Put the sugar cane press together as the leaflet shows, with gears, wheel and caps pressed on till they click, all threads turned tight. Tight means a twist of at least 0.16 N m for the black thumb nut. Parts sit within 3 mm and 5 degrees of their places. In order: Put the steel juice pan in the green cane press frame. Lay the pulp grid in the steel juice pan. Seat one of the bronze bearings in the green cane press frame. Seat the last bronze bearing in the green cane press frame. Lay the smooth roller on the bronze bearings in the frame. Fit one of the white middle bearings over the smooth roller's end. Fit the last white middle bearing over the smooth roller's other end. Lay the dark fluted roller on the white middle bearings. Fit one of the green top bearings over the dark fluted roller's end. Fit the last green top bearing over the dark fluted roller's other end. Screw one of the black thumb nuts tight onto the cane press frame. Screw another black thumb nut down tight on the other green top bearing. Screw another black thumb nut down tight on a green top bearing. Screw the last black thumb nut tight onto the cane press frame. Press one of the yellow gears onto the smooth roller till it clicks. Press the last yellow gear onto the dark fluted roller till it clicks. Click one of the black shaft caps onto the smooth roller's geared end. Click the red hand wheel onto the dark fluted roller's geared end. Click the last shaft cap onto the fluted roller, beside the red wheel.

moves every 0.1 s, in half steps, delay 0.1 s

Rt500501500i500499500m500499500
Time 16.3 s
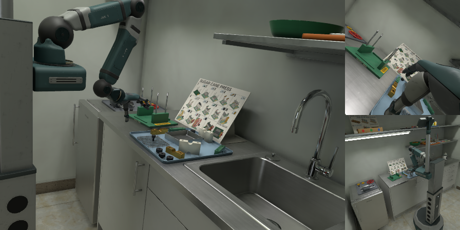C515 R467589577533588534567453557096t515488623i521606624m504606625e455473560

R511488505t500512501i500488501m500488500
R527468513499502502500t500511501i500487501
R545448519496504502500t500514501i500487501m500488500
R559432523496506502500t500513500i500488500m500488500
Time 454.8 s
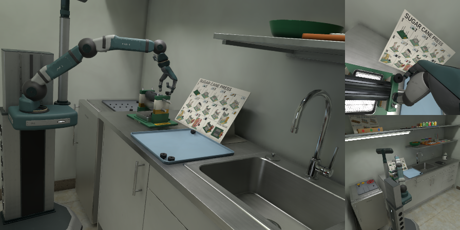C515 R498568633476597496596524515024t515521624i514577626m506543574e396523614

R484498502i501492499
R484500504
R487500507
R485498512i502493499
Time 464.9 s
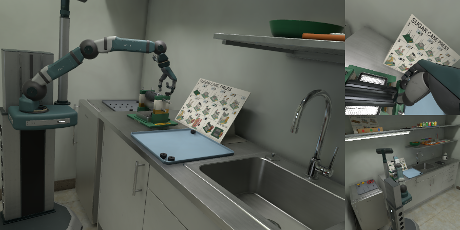C515 R498570640475597495595525519026t515521624i514580626m506544574e397525616

R507500491i500494500
R505498489500502500500i500495500
R504498485
R502500484500502500500i500495499
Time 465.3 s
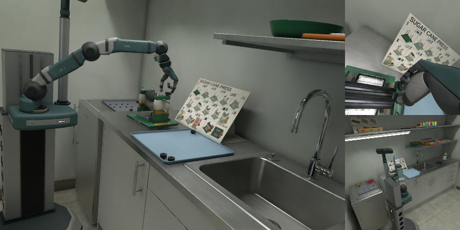C515 R499569639475597495595525518023t515521624i516575626m506544574e399527616

R500500482500502500500i499495499
R498500482500504500500
R494500483i499494499
R492500485
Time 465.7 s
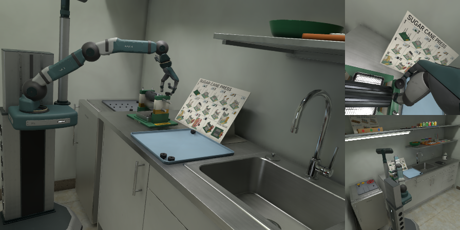C515 R500569637475597496595525517023t515521624i515575626m506544574e400527615

R491498487i501493499
R487498493
R485500496i501493499
R485500496500502500500
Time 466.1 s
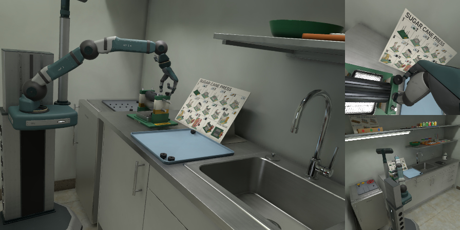C515 R499569634475597496595525516023t515521624i514575625m506544574e398524614

R486500500
R484500502500500500500i502493499
R484498504500498500500i502493499
R485498508
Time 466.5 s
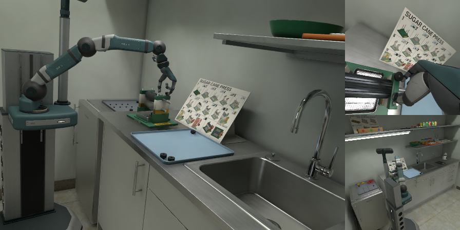C515 R497570633475597496596525515022t515521624i514574625m506543574e395521613

R485500512
R483498514500496500500
R484498520i503492499
R498500502500500500500
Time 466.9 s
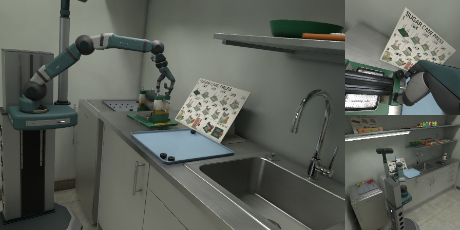C515 R495569632476597497596525515023t515521624i514575625m506543574e393519613

R504500500498498500500
hold
R498502502500498500500i501501501
R498502502500500500500i500503501
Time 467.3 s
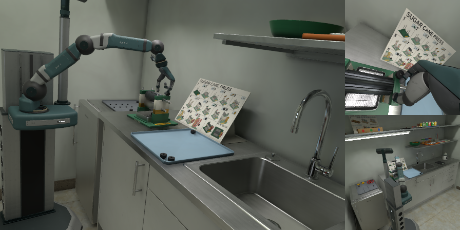C515 R495569633476597496596525516018t515521624i517565624m506543574e393519613

Ri500504501
R498500502t500497500i500507501
R498484502500498500500i500509501
R500472504500498498500i499510501
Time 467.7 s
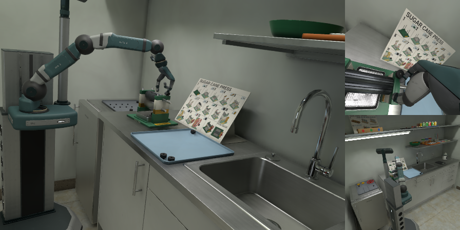C515 R494569632476597496596525515021t515520624i516569625m506543574e393519613

R509478509501498492500i500508501
R516492514502498486500i499505500
R516500514504498481500i500501500
R516502514504498479500i500498500
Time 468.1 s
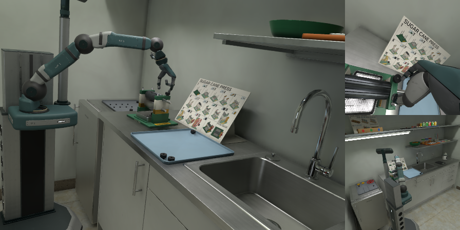C515 R497565634483598496597518517027t515518624i516578626m506543574e392518613

R515504512504498481500i500497500
R517504512504500483500
R513502511502500486500
R509500507503498490500
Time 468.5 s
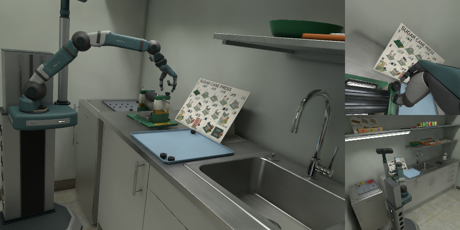C515 R501566637496600499598504518026t515518624i515575626m506543574e388516613

R504500504501500494500
hold
hold
hold
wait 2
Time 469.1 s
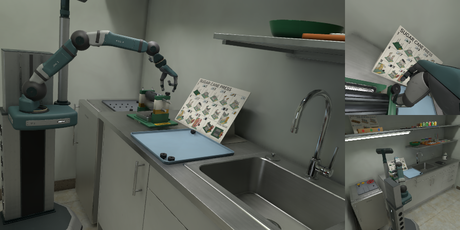C515 R502566638500600500598501518026t515518624i515575626m506543574e387515613

R500500498
hold
R500500498
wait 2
R500510500
R500522500
R500524500
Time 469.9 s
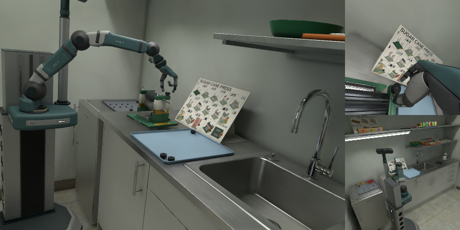C515 R502568638500600500598501518026t515518624i515575626m506543574e387515613

R498518500
R498508500500500498500
hold
hold
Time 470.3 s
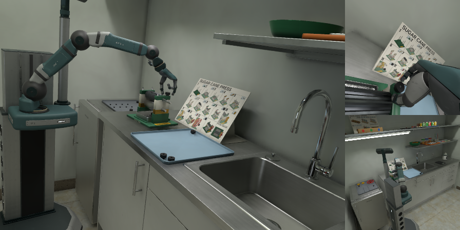C515 R502571638500600500598500518026t515518624i515575626m506543574e387515613

hold
Rt500504501i500494500
hold
Ri500494500
Rt500505500i500494500
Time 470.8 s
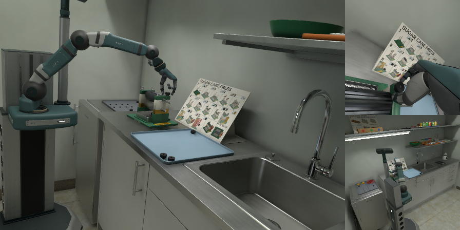C515 R502571638500600500598500518021t515521625i516570626m506543574e387514613

Rt500506500i500494500
Ri500494500
Rt500505500i500498500
Rt500504499i500495499
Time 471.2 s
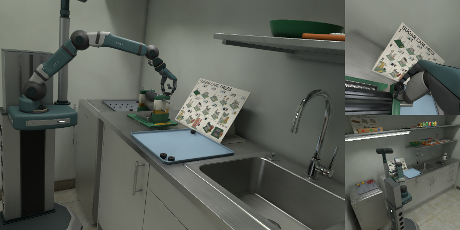C515 R502571638500600500598500518014t516526625i515566626m506543574e387514613

Rt500510497i501489496m500500498
Rt500515495i502483494m500500497
Rt501516495i503483494m500500497
Ri503484495m500500497
Rt500516496m500500497
R500500500m500500497
Rm500500497
hold
Rm500500497
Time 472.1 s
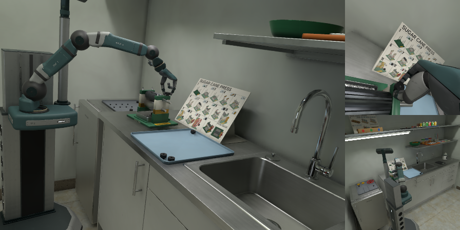C515 R502571638500600500598500518012t516527624i516564625m507544567e387515613

hold
Rm500500497
hold
hold
Rm500501499
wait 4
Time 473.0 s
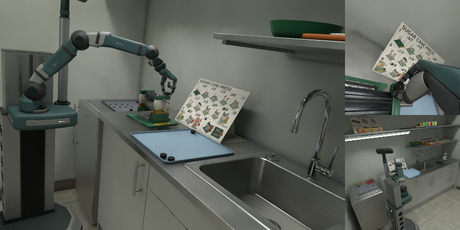C515 R502571638500600500598500518012t516527624i516564625m507545563e387515613

Rt500509498i501492498m500500501
Rt500496500i500504500m500500502
Rt498495500i501505500m500500503
Rt493497500i507503500m500500503
Rt487502500i513498500
Rt485506500i515494500m500500502
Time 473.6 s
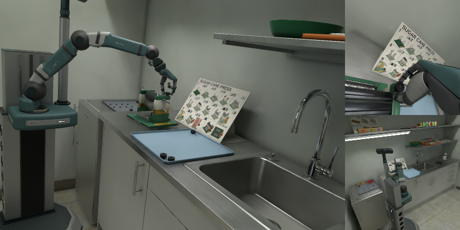C515 R502571638500600500598500518018t512523624i520568625m507545566e387515613

Rt489508500i510492500
Rt498510500i501490499m500500502
Rt508514499i494486497
Rt513516497i491484494
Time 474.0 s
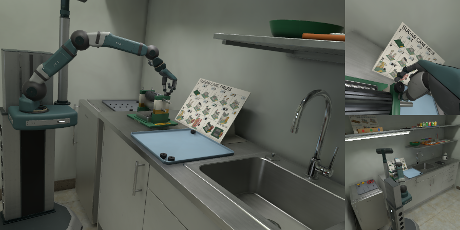C515 R502571638500600500598500518005t501532625i531558625m507545568e387515613

Rt514511499i492488496
Ri493488495
Rt513511498i493488495m500500501
Rt514512497
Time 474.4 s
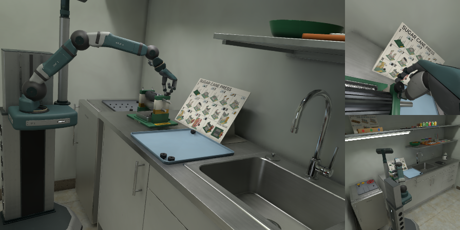C515 R502571638500600500598500518005t504532625i528558626m507545569e387515613

Ri493487494
Rt515513496i493487494
hold
Ri495487494
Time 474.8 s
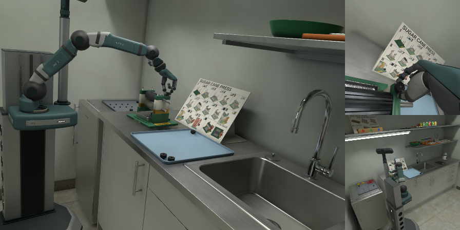C515 R502571638500600500598500518007t504530624i524560625m507545570e387515613

Rt515515496
Rt507497500i497504500
Rt506494500i499507500
Rt504494500
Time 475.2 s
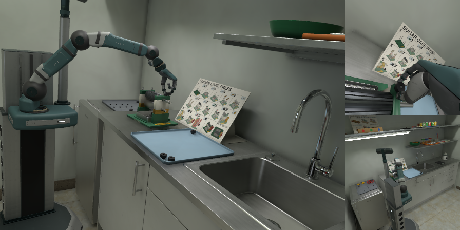C515 R502571638500600500598500518011t508527624i521563625m507545570e387515614

Rt499497500i504503500
Rt493501500i508499500
Rt490505500i511495500
Rt490507500i509494500
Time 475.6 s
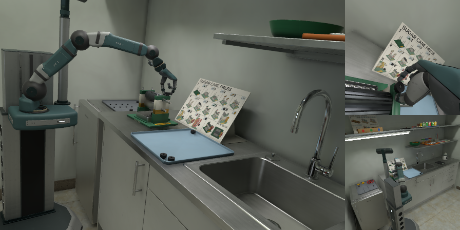C515 R502571638500600500598500518016t506524624i526566625m507545570e387515613

Rt497509500i503492499
Rt506512500i495488498
Rt512516498i491484495
Rt515511499i492487496
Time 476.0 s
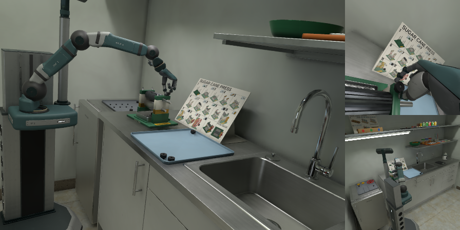C515 R502571638500600500598500518003t501533624i530557625m507545570e387515613

Ri493488496
hold
Ri493488495
Rt515510498
R500500500t515511498i493488495
Ri493489495
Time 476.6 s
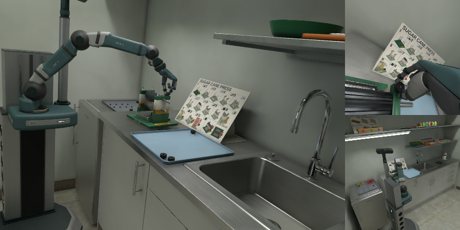C515 R502571638500600500598500518004t502532624i528557625m507545570e387515613

R500500496t516513497
hold
Rt510516496i496487494
Rt507509498i498493497
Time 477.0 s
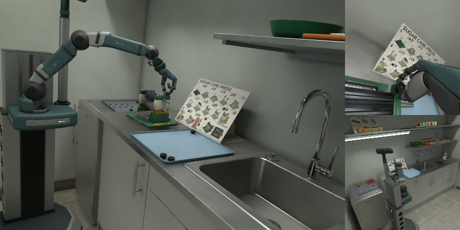C515 R502571639500600500598500519007t504530624i525559625m507545570e387514614

Rt502499500i501502499
Rt501495500i503506500
Rt503495500i501506500
Rt505495500i496506500
Rt509496500i492504500
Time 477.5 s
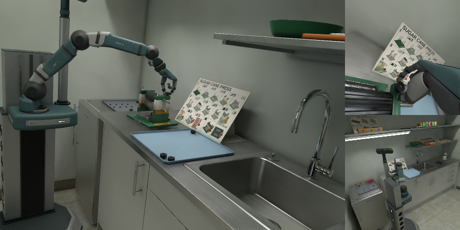C515 R502571638500600500598500518013t505526624i527564625m507545570e387514613

Rt510497500i491503500
R500500500t499501500i501500500
Rt500501500i497502500m500499503
Rt501501500i496502500m499499505
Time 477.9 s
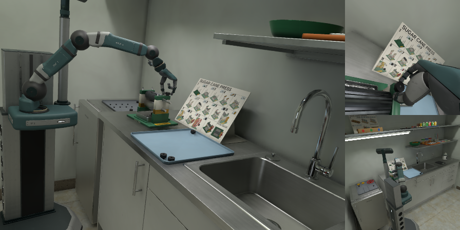C515 R502571638500600500598500518019t514523624i519568625m507545570e387515613

Rt504497500i497505500
Ri498504500m500500502
R500498500
R502480498500502500500
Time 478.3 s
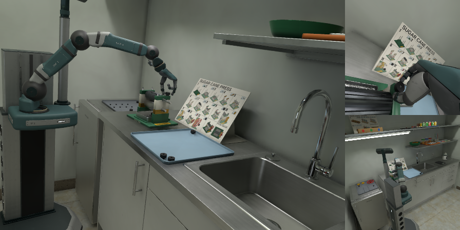C515 R502571638500600500598500518021t515522624i517572625m506544574e387515613

R505456493502504500500
R518452482506512499500
R537466466512522499500
R547486455516528498500
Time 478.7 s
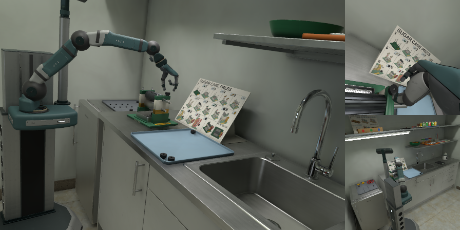C515 R504564636501600502599499514023t515521624i516573625m506544574e388515613

R551498450516530498500
R551512448516530498500
R550526446516530496500
R552544446518530496500
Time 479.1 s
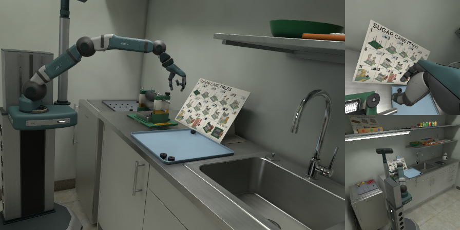C515 R515563627503599513600498492023t515521624i516573625m506544574e396522610

R550558444515528494500
R548570444515526494500
R545576447514526496500
R541578451514524496500
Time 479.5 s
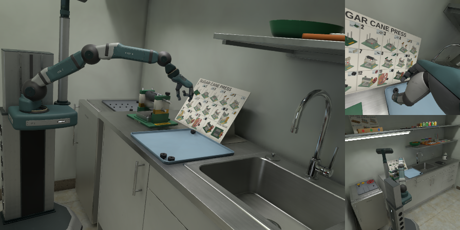C515 R526575616509597524596498471023t515521624i516573625m506544574e403531606

R539578453513522495500
R534570458511518495500
R528558463510516497500
R521546472508512497500
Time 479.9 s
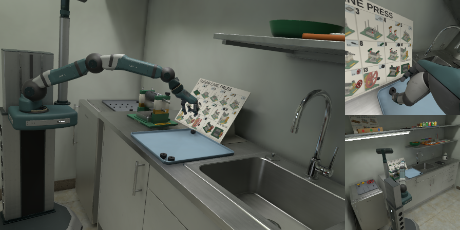C515 R534591607516594531590499456023t515521624i516573625m506544574e410540602

R516534478504508498500
R508518485502504498500
hold
R500500498
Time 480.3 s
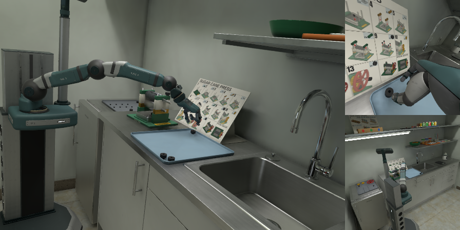C515 R538599602519592534587500450023t515521624i516573625m506544574e413546600

hold
hold
R503522508t500499500i500501500
R506542517500498500500
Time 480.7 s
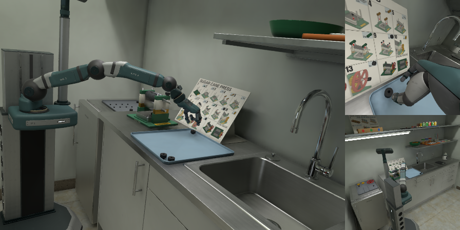C515 R538599602520592534587500450023t515521624i516573625m506544574e413546600

R508550521
R508544517500498500500
R508538515500498500500
R505532513
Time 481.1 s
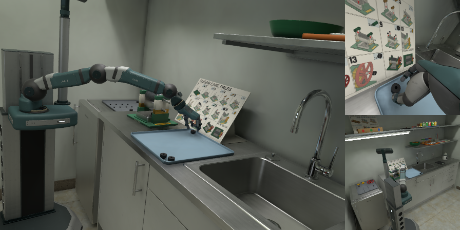C515 R540609606519592534587500452024t515520624i516574625m506544574e415551602

R503520508
hold
hold
hold
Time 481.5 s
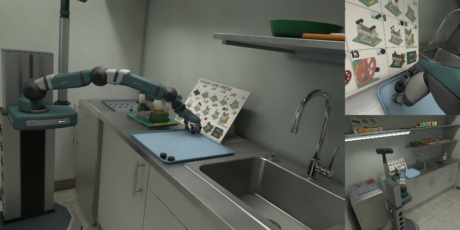C515 R540613608519592534588500452024t515520624i516574625m506544574e416554602

hold
Rt500511500i500489500
hold
Rt500510500i500490500
Rt500503499i500497499
Rt501509497i501492497m500500497
Rt501515495i502486495
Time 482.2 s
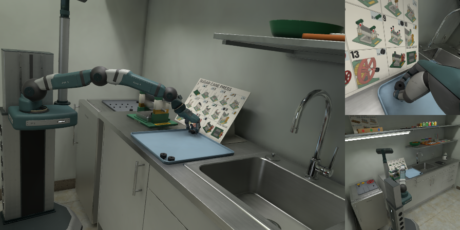C515 R540613608519592534588500452012t515528625i515566626m507544574e416554602

Ri502486496m500500497
Rt501515496i502485496m500500497
R500490500m500500497
R500476500m500500497
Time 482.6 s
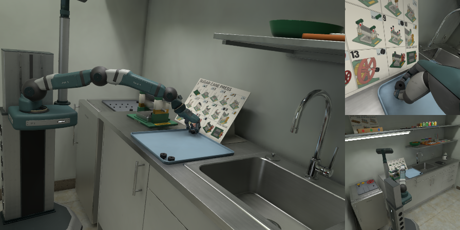C515 R540613608519592534588500452010t515530624i515565625m507544571e416554602

R495456507500498500500m500500497
R488436517
R477424531500496500500m500500497
R465420544500494500500
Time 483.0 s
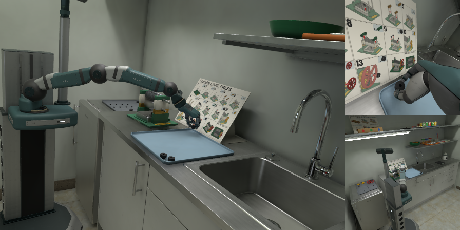C515 R539604609518592535588500453010t515529624i515565625m507544567e414550603

R458422555500492500500m500500497
R454422559500490500500
R454424555500492502500
R454422555500492502500m500501499
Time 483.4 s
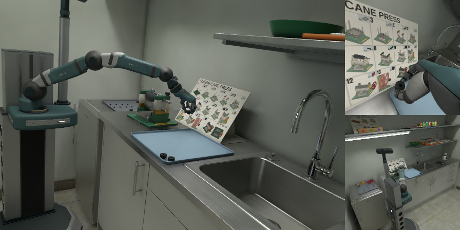C515 R531587620517592535591499458010t515529624i515565625m507544564e406535607

R452420554500490500500
R450422556500490500500
R448426556500490502500
R442432559500490502500
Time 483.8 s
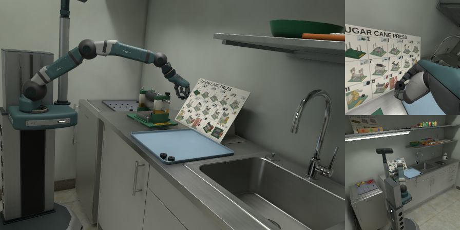C515 R521571631515592536593499463010t515529624i515565625m507545563e397523610

R436444563500488502500
R429458568500488500500
R425478571500486500500
R423496571500486502500
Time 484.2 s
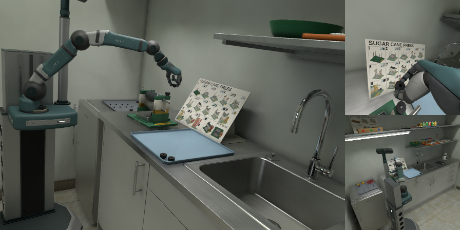C515 R507559644512592537596499471010t515529624i515565625m507545563e385513613

R423510569500486502500
R423522565500486502500
R428526558500488500500
R439524547500488500500
